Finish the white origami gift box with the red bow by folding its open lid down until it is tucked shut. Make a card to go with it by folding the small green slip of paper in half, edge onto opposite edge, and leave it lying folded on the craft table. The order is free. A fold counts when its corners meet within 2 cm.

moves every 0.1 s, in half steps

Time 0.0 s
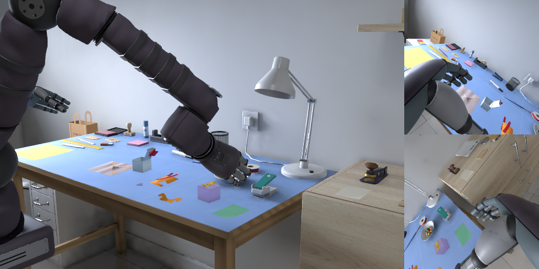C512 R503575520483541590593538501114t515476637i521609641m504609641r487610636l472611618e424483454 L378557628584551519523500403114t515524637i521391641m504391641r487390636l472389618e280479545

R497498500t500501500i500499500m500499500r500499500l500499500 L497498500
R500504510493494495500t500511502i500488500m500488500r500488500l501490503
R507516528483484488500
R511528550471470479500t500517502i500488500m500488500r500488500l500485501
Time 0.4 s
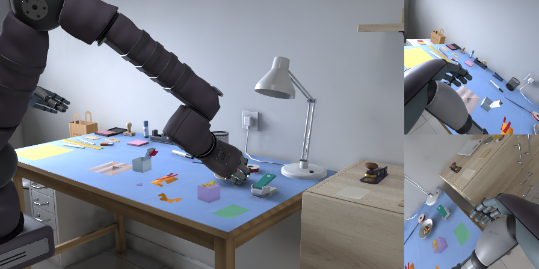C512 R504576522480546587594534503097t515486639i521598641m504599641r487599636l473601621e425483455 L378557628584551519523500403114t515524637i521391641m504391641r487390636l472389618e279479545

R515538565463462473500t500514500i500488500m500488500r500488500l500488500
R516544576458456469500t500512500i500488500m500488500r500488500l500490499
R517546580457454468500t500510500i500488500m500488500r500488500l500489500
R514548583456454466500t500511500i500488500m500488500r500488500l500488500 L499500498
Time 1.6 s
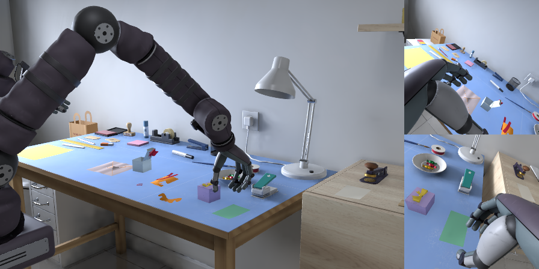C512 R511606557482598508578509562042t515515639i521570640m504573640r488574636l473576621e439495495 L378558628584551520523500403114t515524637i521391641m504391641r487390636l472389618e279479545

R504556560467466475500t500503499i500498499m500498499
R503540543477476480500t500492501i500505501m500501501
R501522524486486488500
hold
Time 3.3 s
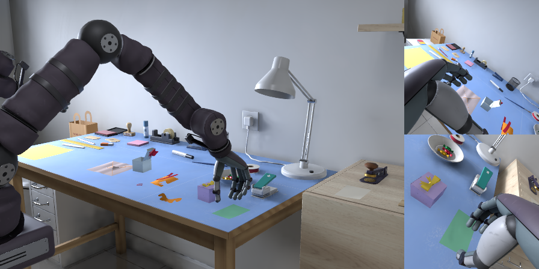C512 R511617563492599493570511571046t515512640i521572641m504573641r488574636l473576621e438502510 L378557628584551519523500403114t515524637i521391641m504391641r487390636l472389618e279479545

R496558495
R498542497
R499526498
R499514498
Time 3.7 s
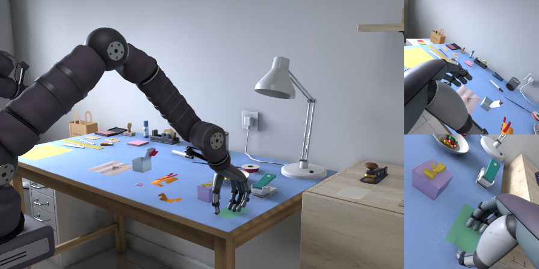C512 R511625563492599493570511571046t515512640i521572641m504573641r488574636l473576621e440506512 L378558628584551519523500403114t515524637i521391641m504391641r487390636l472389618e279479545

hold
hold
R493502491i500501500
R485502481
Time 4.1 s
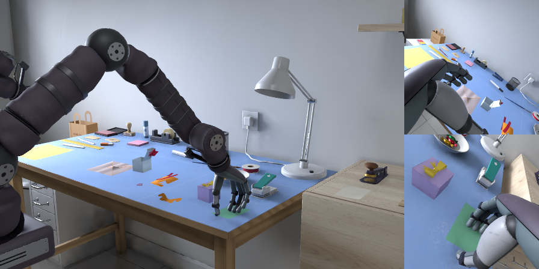C512 R511625563492599493570510571046t515511640i521573640m504573640r488574636l473576621e441506512 L378558628584551519523500403114t515524637i521391641m504391641r487390636l472389618e279479545

R478502472i500501501
R473502465
R466502460
R463504456500498500500i501500500
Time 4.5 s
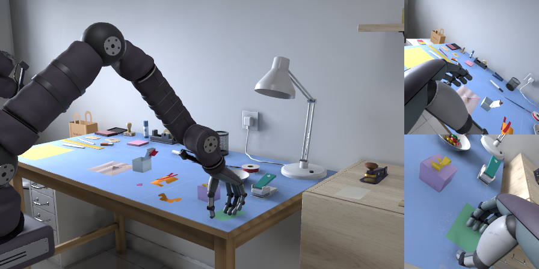C512 R507625558493600494570510571047t515511640i521574641m504573641r488574636l473576621e439503510 L378558628584551519523500403114t515524637i521391641m504391641r487390636l472389618e279479545

R458508449508498491500
R454510444518500484500
R452514441524500476500
R452514441527500473500
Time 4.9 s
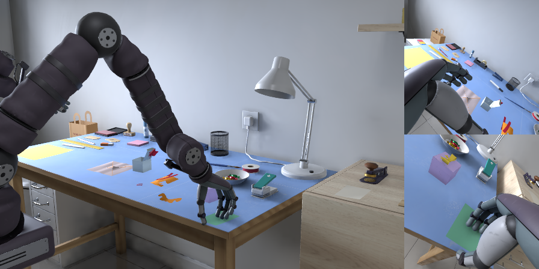C512 R501626550503600504570495571047t515511640i522574640m504573640r488574636l473576621e439498501 L378557628584551519523500403114t515524637i521391641m504391641r487390636l472389618e279479545

R453516446529500472500
R456516450529500472500i499499500
R461516457531500471500
R466516463529500472500m500499500
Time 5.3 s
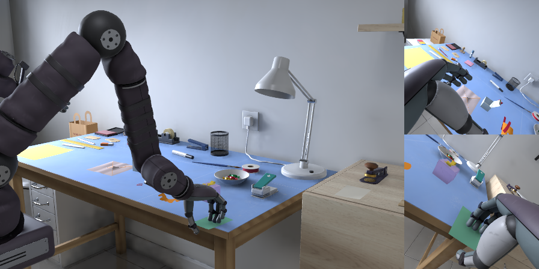C512 R495628543520596521567471569048t515511640i521574641m504574640r488574636l473576621e443497492 L378558628584551519523500403114t515524637i521391641m504391641r487390636l472389618e279479545

R475512474521500481500m500498500
Ri500499500
hold
R496502498
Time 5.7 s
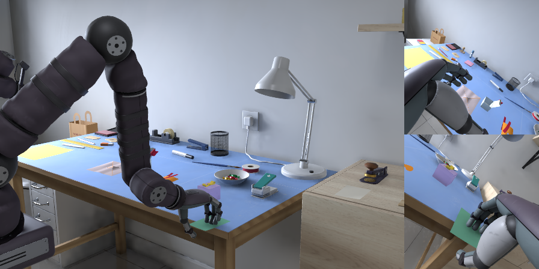C512 R493629541526593527565462566047t515511640i521573641m504574640r488574636l473576621e447500490 L378557628584551519523500403114t515524637i521391641m504391641r487390636l472389618e279479545

Rm500497500
hold
Rt500517500
Rt501531495
Rt502532493
Rt504530490
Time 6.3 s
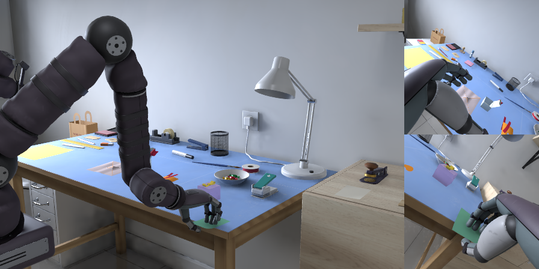C512 R493629541526593527565462566020t516538636i521573641m504574640r488574636l473576621e447500490 L378558628584551519523500403114t515524637i521391641m504391641r487390636l472389618e279479545

hold
hold
hold
Rt500501500
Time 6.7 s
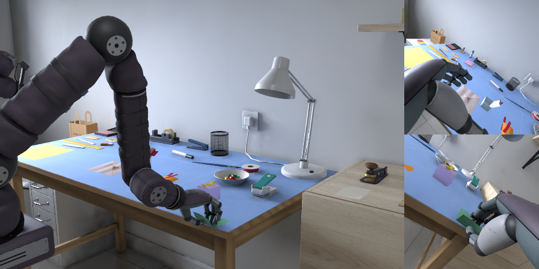C512 R493629541526593527565462566003t519556630i521573641m504574640r488574636l473576621e447500490 L378558628584551519523500403114t515524637i521391641m504391641r487390636l472389618e279479545

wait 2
R500498500489500511500
R502492503477500523500
R505488506469500532500
R505488506464500536500
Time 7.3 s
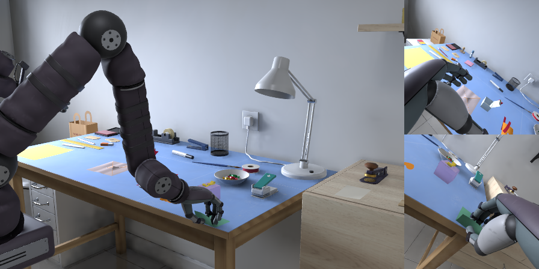C512 R494628542518597519567474569002t519556630i521572640m504573640r488574636l473576621e443497490 L378557628584551519523500403114t515524637i521391641m504391641r487390636l472389618e279479545

R505488506463500537500
R506490508463500537500
R506490508463500537500
R506490508466500534500
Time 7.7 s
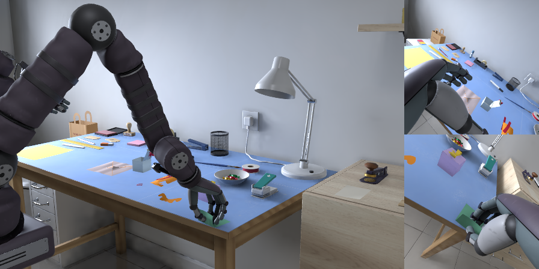C512 R494626542498600499570502571001t519556630i521572640m504572640r488574636l473576621e437494496 L378558628584551519523500403114t515524637i521391641m504391641r487390636l472389618e280479545

R504494505474500525500
hold
hold
hold
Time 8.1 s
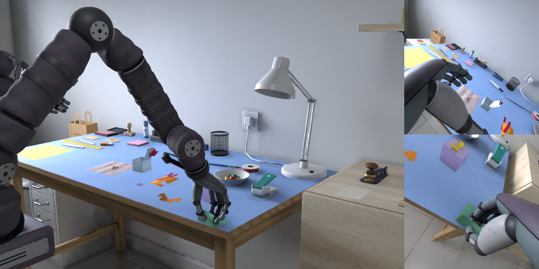C512 R494625543488599489569517570001t519556630i521572640m504571640r488574636l473576621e434495503 L378557628584551519523500403114t515524637i521391641m504391641r487390636l472389618e279479545

hold
hold
Rt496476510r500509500l500512499
Rt498469510
Rt499470508l500511500
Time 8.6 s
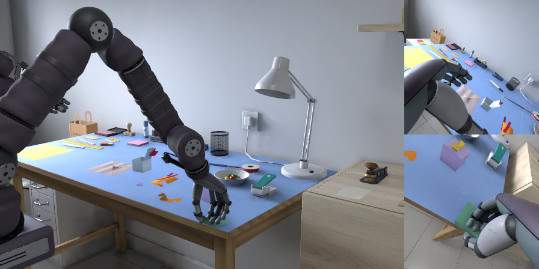C512 R494625543488599488569517570019t516537638i521572640m504571640r488581636l473586620e434495503 L378557628584551519523500403114t515524637i521391641m504391641r487390636l472389618e279479545

Rt499474502l500505500
Rt498479500l500504501
Rl500504500
Rl500504500
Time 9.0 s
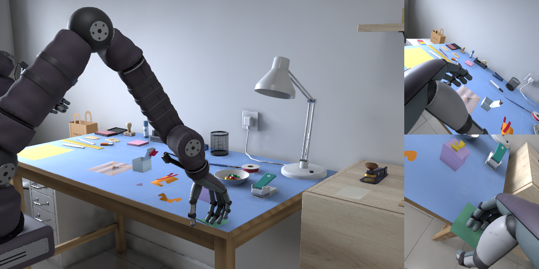C512 R494625543488599488569517570047t515509640i521572640m504571640r488583636l473592621e434495503 L378557628584551519523500403114t515524637i521391641m504391641r487390636l472389618e279479545

Rt500498500
hold
hold
R499494498
R498488497502500499500
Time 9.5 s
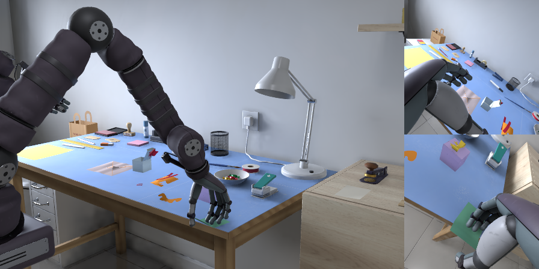C512 R494625543488599488569517570050t515507640i521572640m504571640r488583636l473594621e434495503 L378558628584551519523500403114t515524637i521391641m504391641r487390636l472389618e279479545

R495490497510502490500
R493498495521504478500
R489506493529506469500
R491510492531508465500
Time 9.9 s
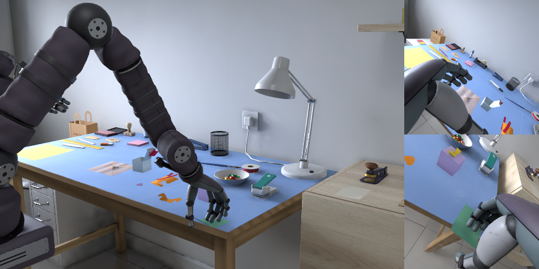C512 R494625543499600500572501570050t515507640i521573641m504571640r488583636l473594621e435493498 L378557628584551519523500403114t515524637i521391641m504391641r487390636l472389618e279479545

R489510493533510464500
R489512493533510464500
R489512493533508464500
R489512493533508467500
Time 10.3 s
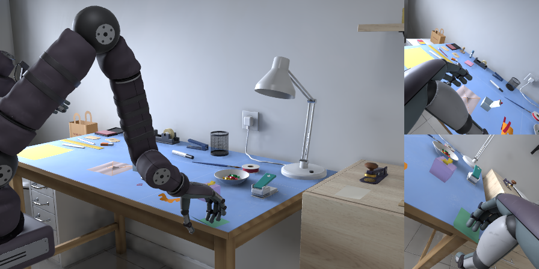C512 R494627542520596517572474564050t515507640i521573641m504571640r488583636l473594621e440495493 L378557628584551519523500403114t515524637i521391641m504391641r487390636l472389618e279479545

R492514496524506476500
R495516497
R497512500
hold
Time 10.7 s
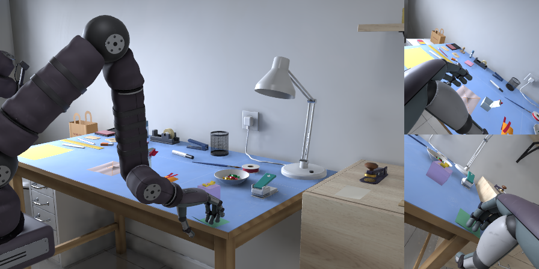C512 R493629542528593525571463559050t515507640i521572641m504571640r488583636l473594621e444500495 L378557628584551519523500403114t515524637i521391641m504391641r487390636l472389618e279479545

hold
hold
R500502500t500508500
Rt500526500
Rt501531496
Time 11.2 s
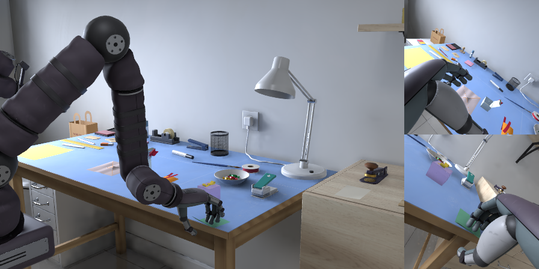C512 R493629543529593525571462559034t515522640i521572641m504571640r488583636l473594621e445500495 L378558628584551519523500403114t515524637i521391641m504391641r487390636l472389618e280479545

R499502498t502530494
Rt503524493
Rt503518493
hold
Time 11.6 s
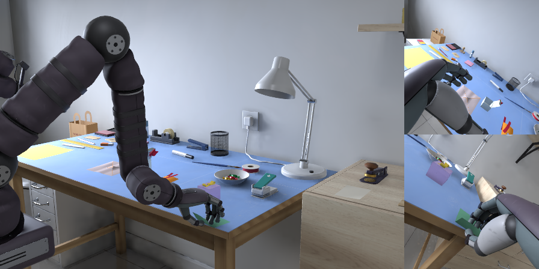C512 R493629543529593525571462559004t518553632i521572641m504571640r488583636l473594621e445500495 L378558628584551519523500403114t515524637i521391641m504391641r487390636l472389618e279479545

hold
hold
R503498500490498510500
R505494503480498523500t500501500
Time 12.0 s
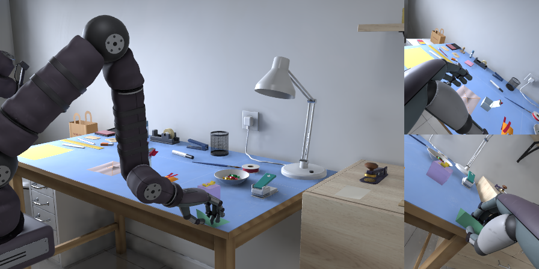C512 R493629543526594523572465560001t519555630i521572641m504571639r488583636l473594621e444500495 L378557628584551519523500403114t515524637i521391641m504391641r487390636l472389618e279479545

R506488505473500531500
R506488505470500536500
R506488505470500536500
R508488507470500536500
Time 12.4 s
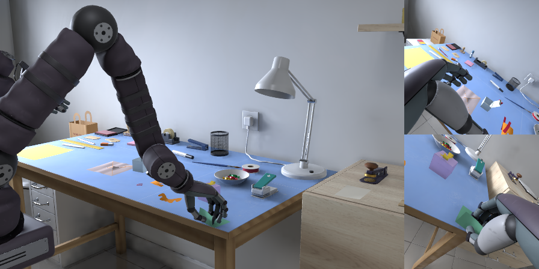C512 R494627543508599507576489564000t519556630i521572640m504571640r488583636l473594621e438495496 L378557628584551519523500403114t515524637i521391641m504391641r487390636l472389618e279479545

R508490507470500536500
R509490508470500536500
R509490508470500536500
R509490508471500535500
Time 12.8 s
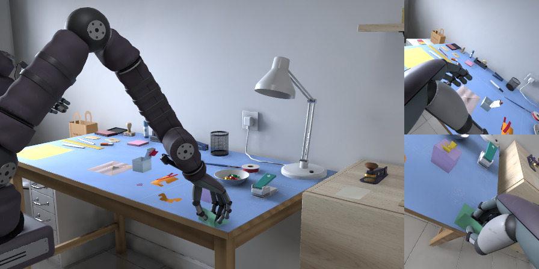C512 R495625544488599492576514564000t519556630i521572640m504571640r488583636l473594621e432495506 L378558628584551519523500403114t515524637i521391641m504391641r487390636l472389618e280479545

R504492505477500526500
R501496502
hold
hold
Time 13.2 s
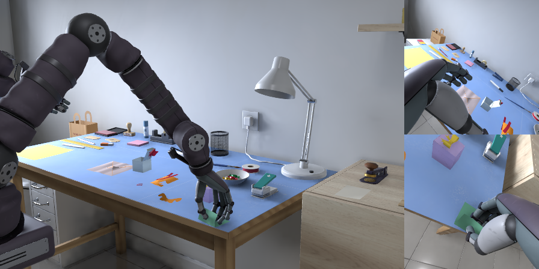C512 R495624544480597484574525562000t519556630i521572640m504571640r488583636l473594621e430498513 L378557628584551519523500403114t515524637i521391641m504391641r487390636l472389618e279479545

hold
Rt498490505
Rt497472509
Rt499469509
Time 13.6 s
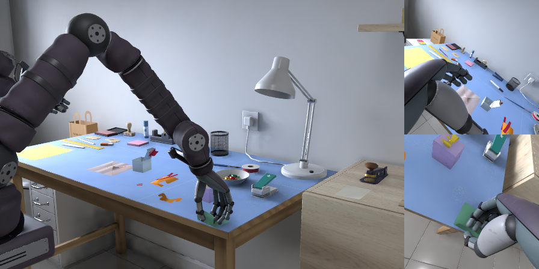C512 R495624544480597484574525562017t517539637i521571640m504571640r488583636l473594621e430498513 L378557628584551519523500403114t515524637i521391641m504391641r487390636l472389618e279479545

Rt499471505
Rt498474501
hold
hold
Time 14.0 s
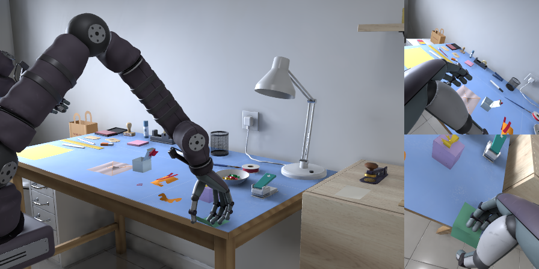C512 R495624544480597484574525562047t515509639i521571640m504571640r488583636l473594621e430498513 L378558628584551519523500403114t515524637i521391641m504391641r487390636l472389618e279479545

hold
hold
R498492497
R498486497502498499500
R499490498510496490500
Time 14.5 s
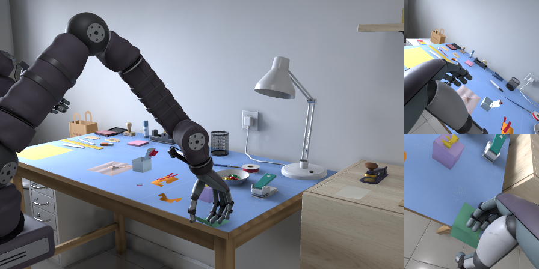C512 R495623544481597484574525563049t515508639i521572641m504571640r488583636l473594621e430497512 L378558628584551519523500403114t515524637i521391641m504391641r487390636l472389618e279479545

R500498500521494478500
R499508498529492469500
R500510497530492467500
R500510497522494476500
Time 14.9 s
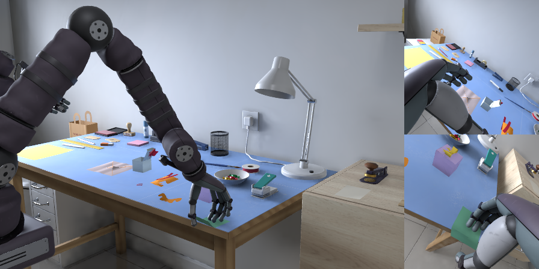C512 R496625544497600498573504568049t515508639i521572641m504571640r488583636l473594621e434494502 L378557628584551519523500403114t515524637i521391641m504391641r487390636l472389618e279479545

R499512498512498486500
R499510498
hold
hold
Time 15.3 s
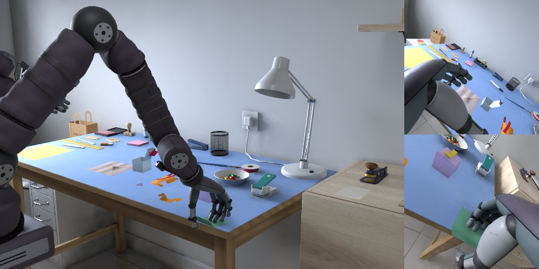C512 R496626545501600502573498568049t515508639i521572640m504571640r488583636l473594621e438495497 L378557628584551519523500403114t515524637i521391641m504391641r487390636l472389618e279479545

R499502498
hold
hold
Rt500516500
Rt501529498
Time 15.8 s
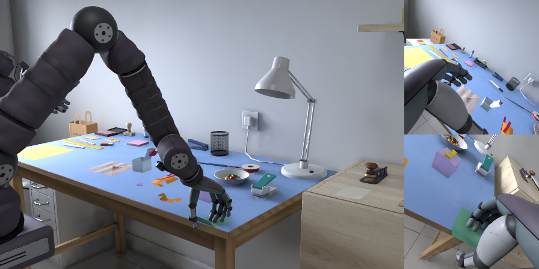C512 R496626545501600502573498568041t515515640i521572640m504571640r488583636l473594621e438495497 L378557628584551519523500403114t515524637i521391641m504391641r487390636l472389618e279479545

Rt502531496
Rt503530493
Rt504524492
Rt503518493
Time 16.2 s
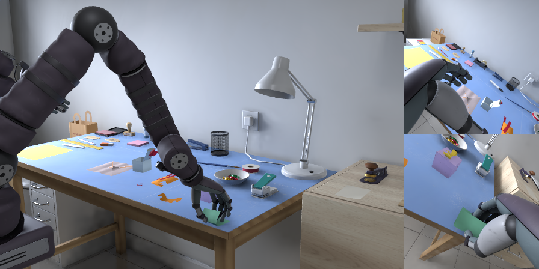C512 R496626545501600502573498568006t518551632i521572640m504571640r488583636l473594621e438495497 L378557628584551519523500403114t515524637i521391641m504391641r487390636l472389618e279479545

hold
hold
hold
hold
Rt495475510
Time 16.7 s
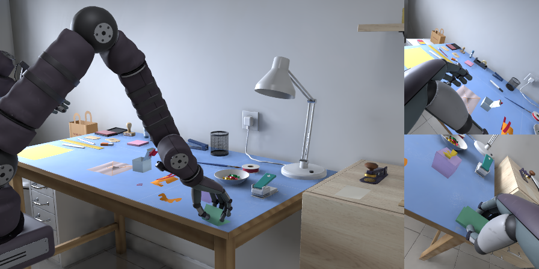C512 R496626545501600502573498568000t520558629i521572640m504571640r488583636l473594621e438495497 L378557628584551519523500403114t515524637i521391641m504391641r487390636l472389618e279479545

Rt497470510
Rt499471508
Rt500471503
Rt499473501
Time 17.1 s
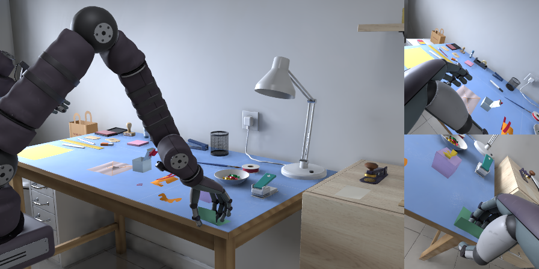C512 R496626545501600502573498568037t517519640i521572640m504571640r488583636l473594621e438495497 L378557628584551519523500403114t515524637i521391641m504391641r487390636l472389618e279479545

hold
Rt498486499
hold
hold
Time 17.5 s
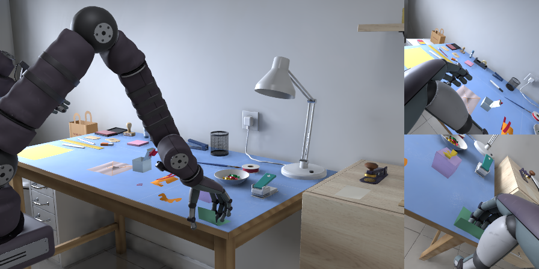C512 R496626545501600502573498568056t515501639i521572640m504571640r488583636l473594621e438495497 L378557628584551519523500403114t515524637i521391641m504391641r487390636l472389618e279479545

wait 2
R498494497
R500488500498500504500
R514486512491502512500
R532484528482502519500
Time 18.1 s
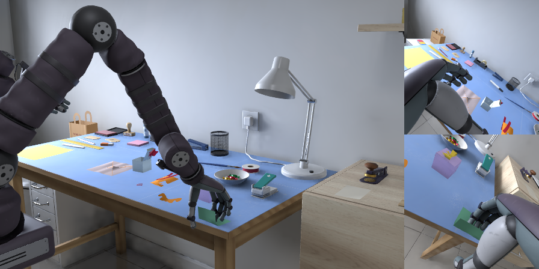C512 R497625545499600501573500568056t515500639i521572641m504571640r488583636l473594621e437495498 L378557628584551519523500403114t515524637i521391641m504391641r487390636l472389618e279479545

R545486541475504527500
R547486544474504528500
R535490531480504520500
R518496516
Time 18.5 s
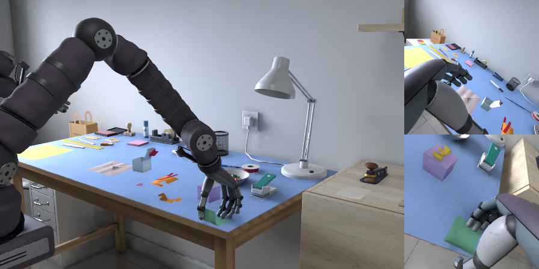C512 R503623551484598488573520565056t515500639i521572641m504571640r488583636l473594621e434501514 L378558628584551519523500403114t515524637i521391641m504391641r487390636l472389618e279479545

R505506503
R500512500
hold
R499506498
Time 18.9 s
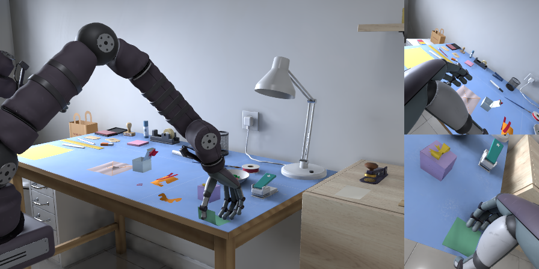C512 R504625552483597486573522565056t514500639i521572640m504571640r488583636l473594621e434503516 L378557628584551519523500403114t515524637i521391641m504391641r487390636l472389618e279479545

hold
hold
Rt500513501
Rt500528501
Rt500528500
